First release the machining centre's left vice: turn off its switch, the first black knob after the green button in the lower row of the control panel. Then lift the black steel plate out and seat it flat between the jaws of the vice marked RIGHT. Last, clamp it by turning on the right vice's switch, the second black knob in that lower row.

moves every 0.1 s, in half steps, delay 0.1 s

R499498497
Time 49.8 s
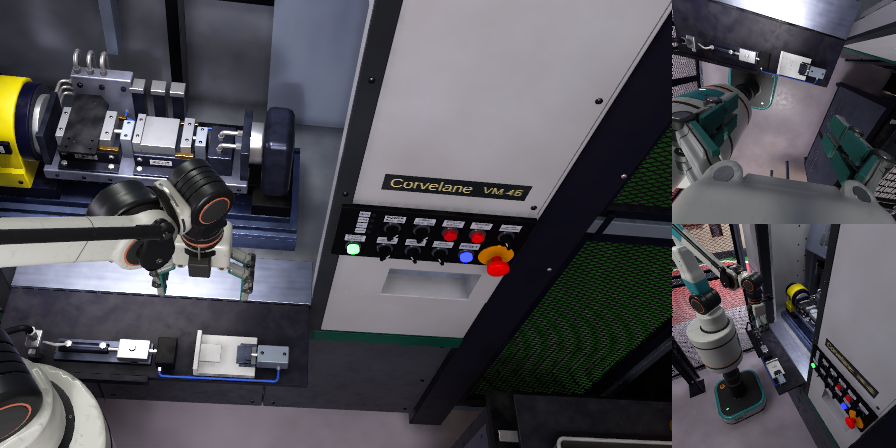C554 R479754391500600500600500501120e400632327

R499500497
R499508497e500510500
R501518498e498522499
R499526497e498532499
R499534497e498538499
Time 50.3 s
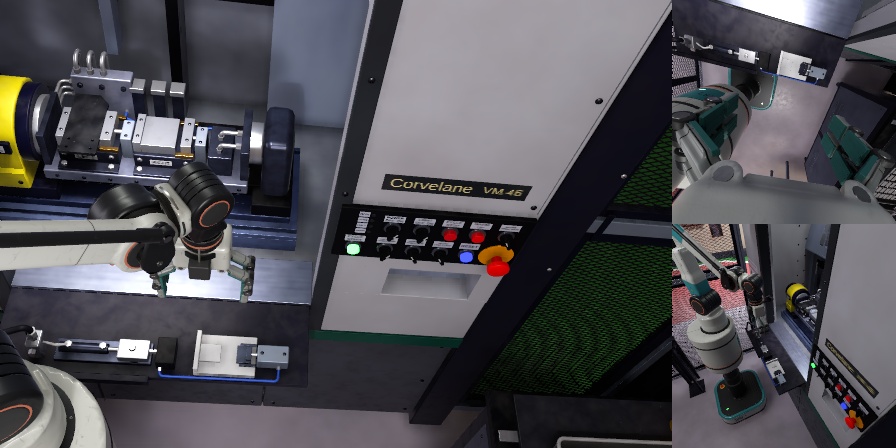C554 R479756391500600500600500501120e401635327

R499544497e504540502
R501550498e508540507
R501544498e504540502
R498542499e502540501
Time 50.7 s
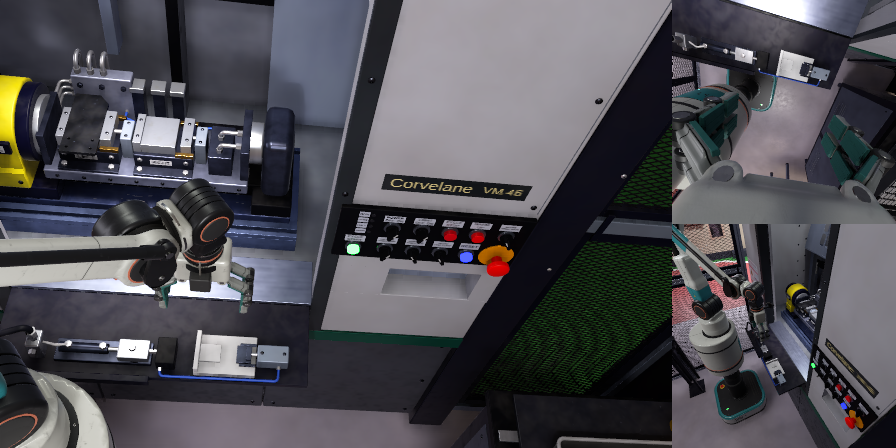C554 R479766391500600500600500501120e402643328

R498536499e498540499
R499536497e498540499
R499538497e500540500
R499538497e498540499
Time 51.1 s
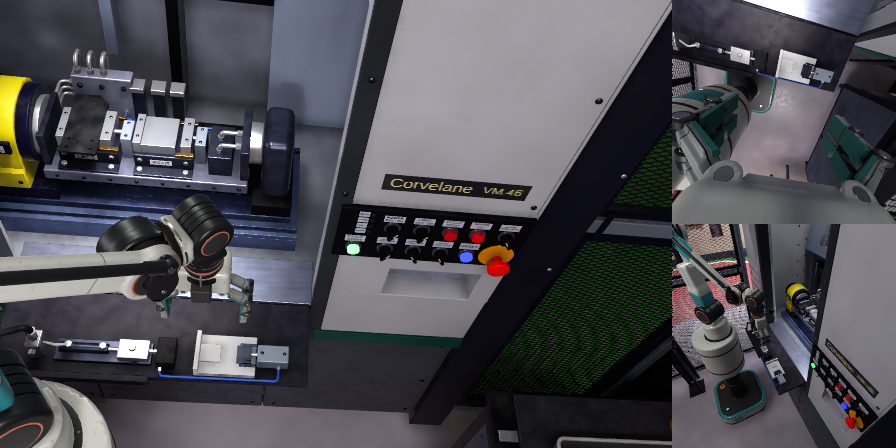C554 R479775391500600500600500501120e402652328

R501538498e500540500
R501536498e498540499
R499538497e500540500
R499536497e498540499
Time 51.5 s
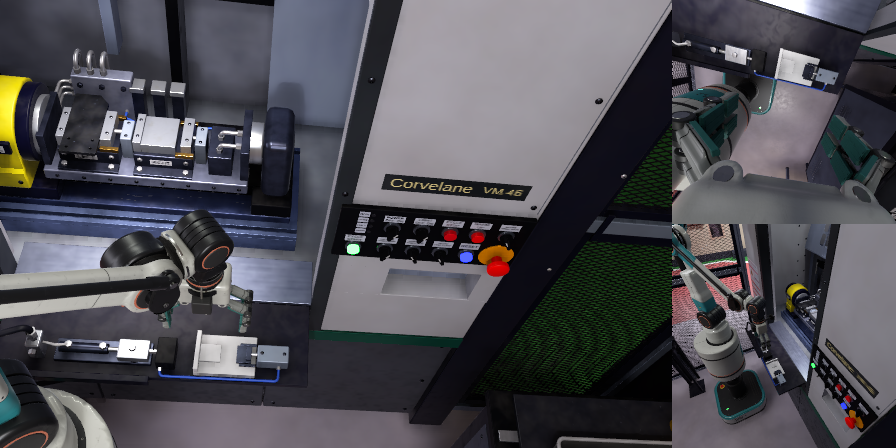C554 R479784391500600500600500501120e402661328

R499538497e500540500
R499536497e498540499
R501536498e498540499
R500538500e500540500
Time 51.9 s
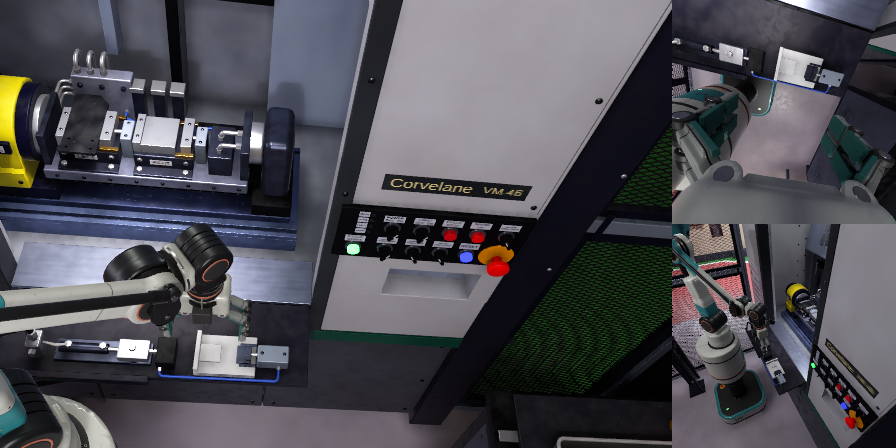C554 R479794391500600500600500501120e402672328

R498538499e500540500
R499538497e498540499
R499538497e500540500
R499536497e498540499
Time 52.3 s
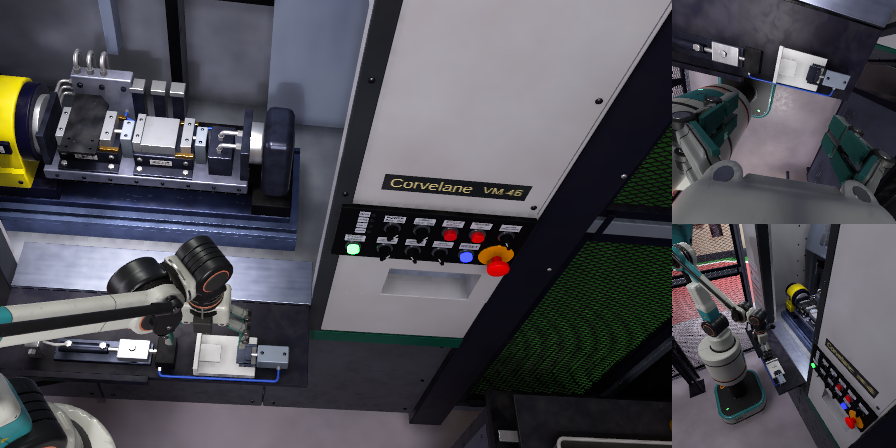C554 R479802391500600500600500501120e402679328

R499536497e498540499
R501532498e496540498
R501524498e492540493
R499514497e492528493
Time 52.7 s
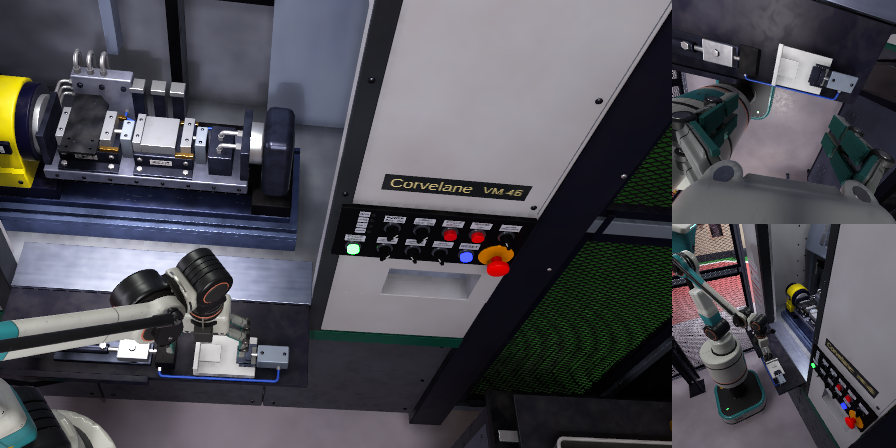C554 R479810391500600500600500501120e401688327

hold
hold
R500500500
hold
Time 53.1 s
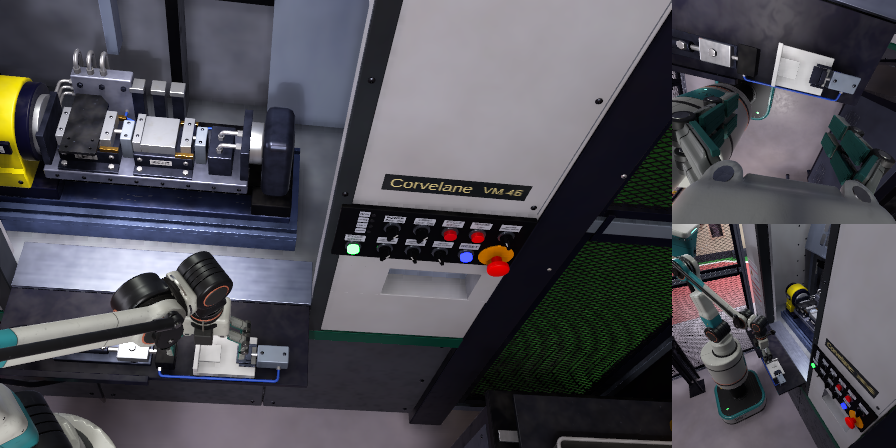C554 R479812391500600500600500501120e400691327

hold
R513494500508502502493
R530490503516504504480
R547484505524506506500
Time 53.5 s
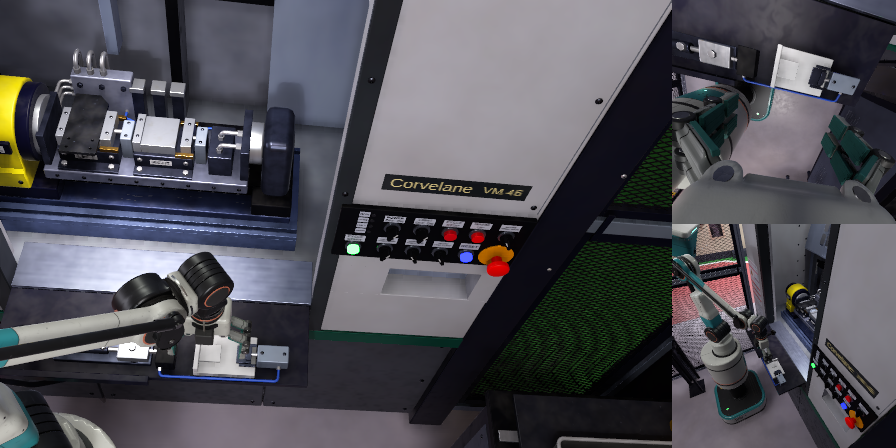C554 R481812392499600504600501500119e401691328

R561480510532508508471
R567478511534510509500
R567478511535510507488
R566478513535510507500
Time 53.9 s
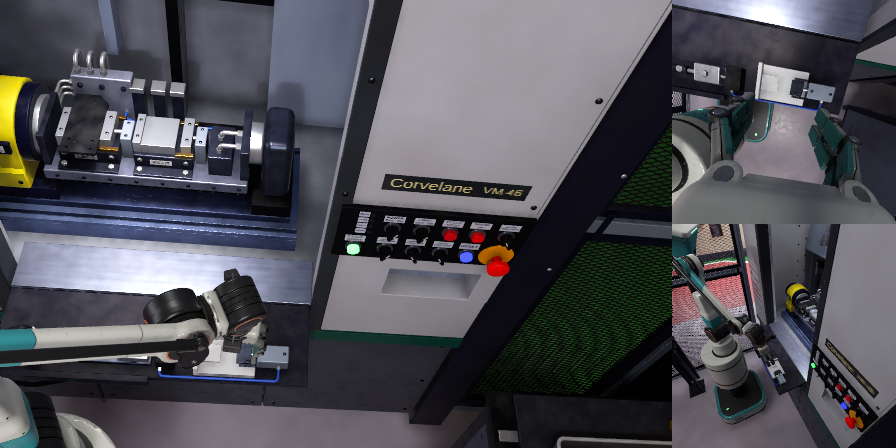C554 R492808394493597524600508495087e405691332

R564478512534510509489
R564478512534510509500
R565478515535510507491
R564476516535510507500
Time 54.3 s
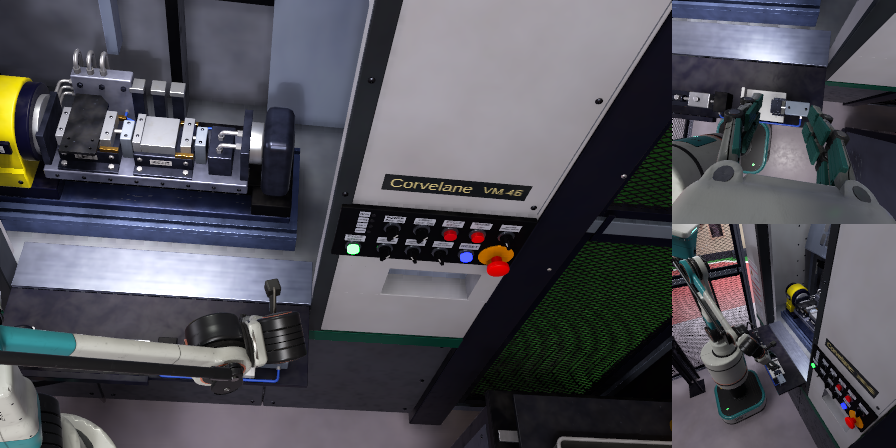C554 R507804397490586549598517491067e417690337

R562476515534508509494
R562476515534508509500
R564476516535510507494
R561476517535510507500
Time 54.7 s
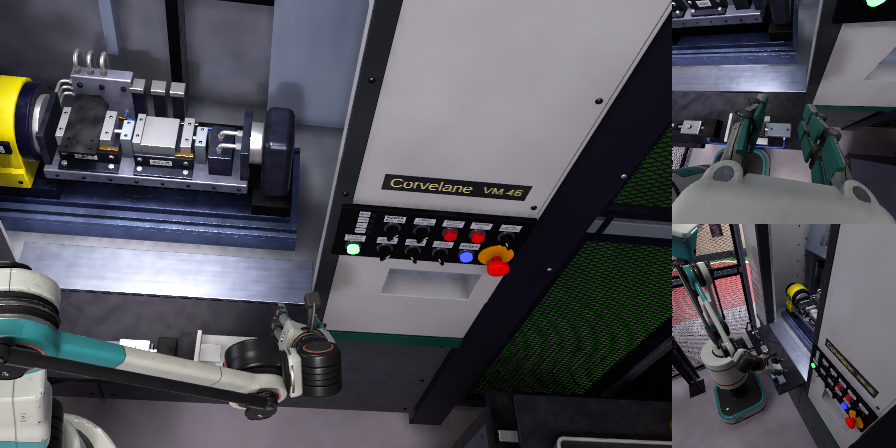C554 R522799401488570571596526490053e432693339

R561476517534510509497
R563476518535510510500
R562476520535510510497
R562476520535510507500
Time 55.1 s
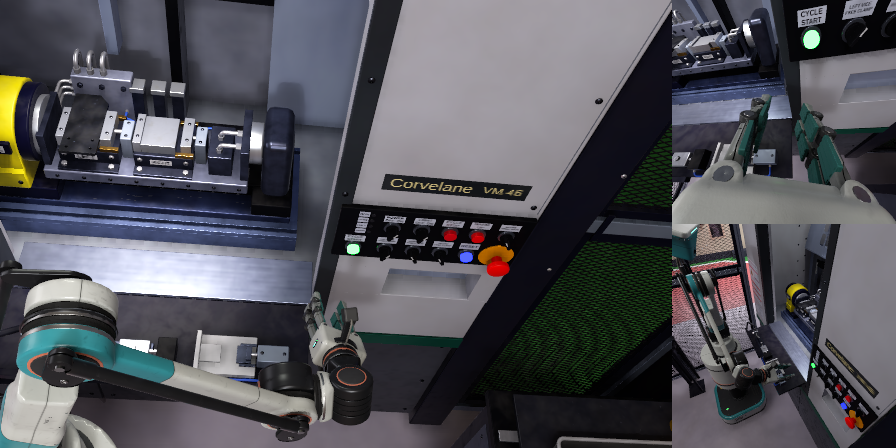C554 R536794406490548587593536491044e448697340

R562476520535510507500
R562476520535510510500
R559478521534510509500
R553480520530508507500
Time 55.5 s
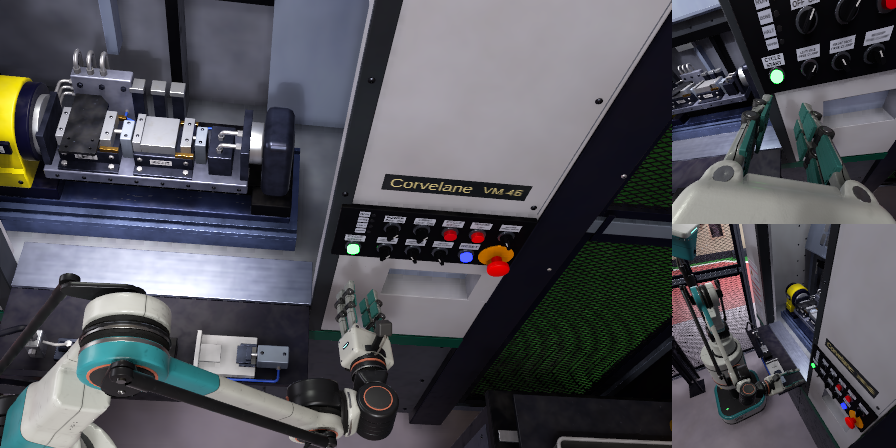C554 R551789410494523597589544495041e463705340

R543482517526506507500
R532484513520506504500
R520488509514504503500
R510492503
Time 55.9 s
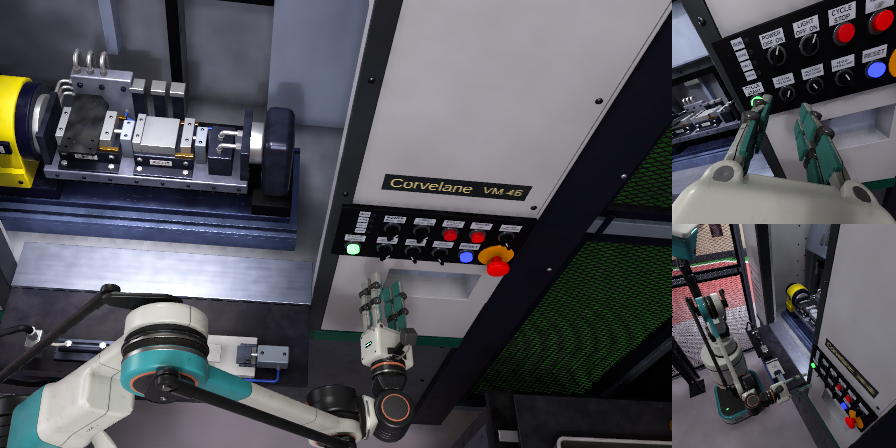C554 R561786414498503600587549500041e473711342

R503496499502502501500
hold
hold
hold
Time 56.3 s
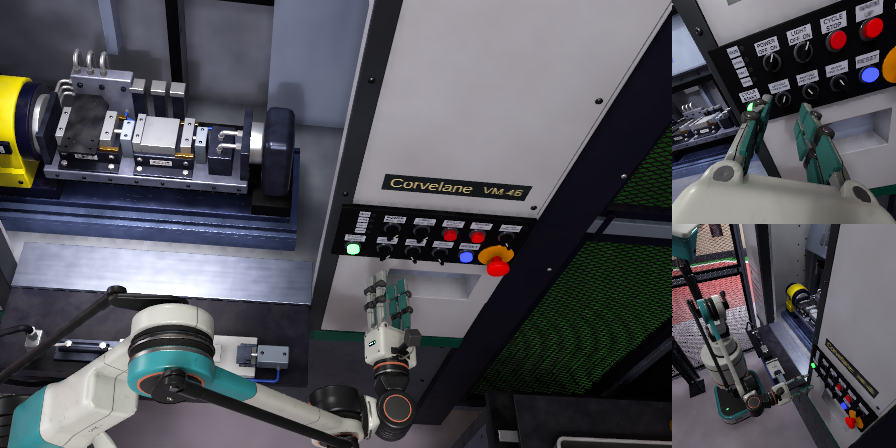C554 R563785415500500600586550500041e474712342

hold
hold
R496494498
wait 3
R497496514501500498493
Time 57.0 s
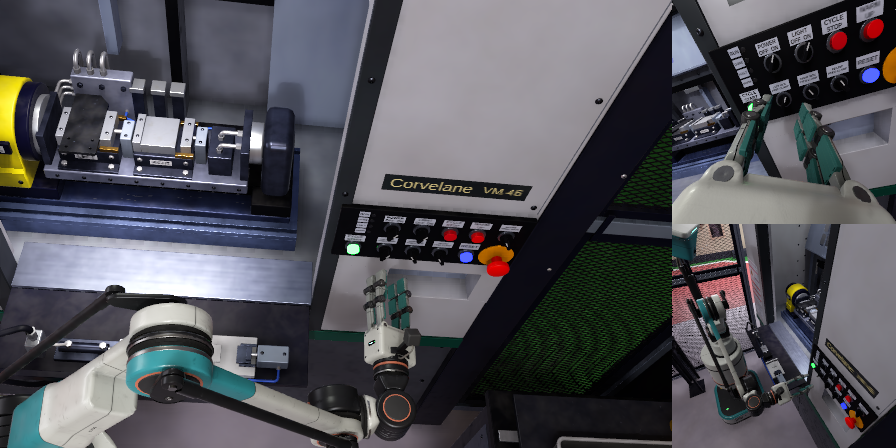C554 R563785415500500600586550500041e474712342

R495496529501500498487
R495498543
R497498548
R498498542
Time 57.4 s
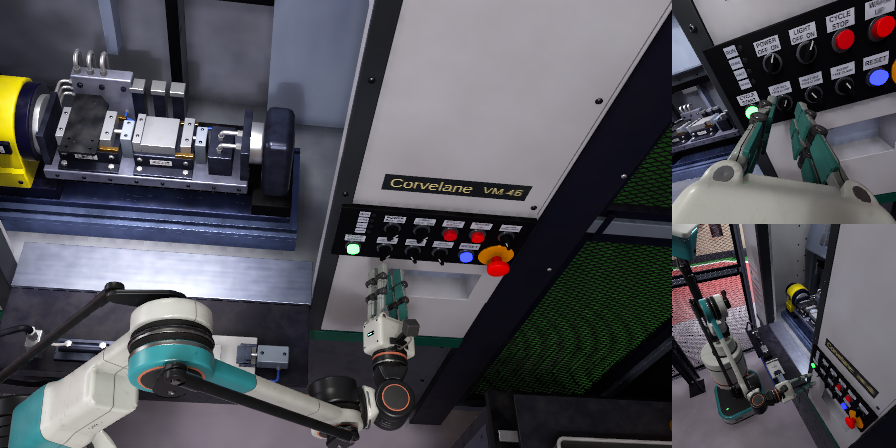C554 R562785423499500600587550500028e474713346

R496496532
R498496521500500500500
R498496512
hold
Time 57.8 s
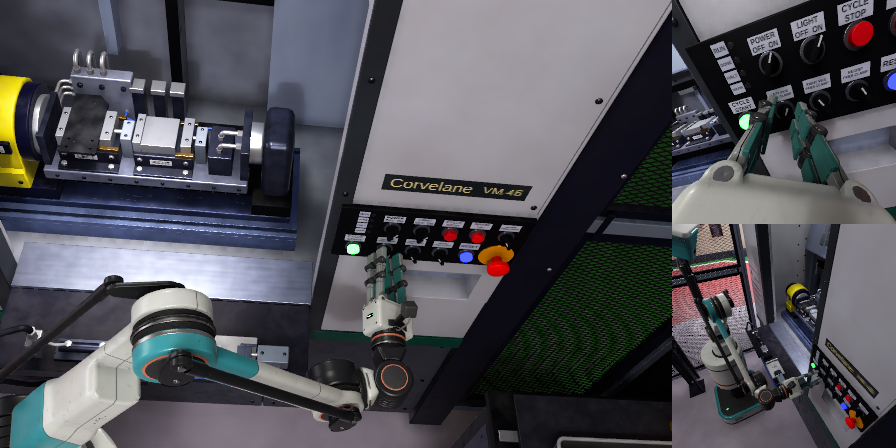C554 R562785429499500600587550500028e474713348

R498496499
R498498499500500500472
hold
hold
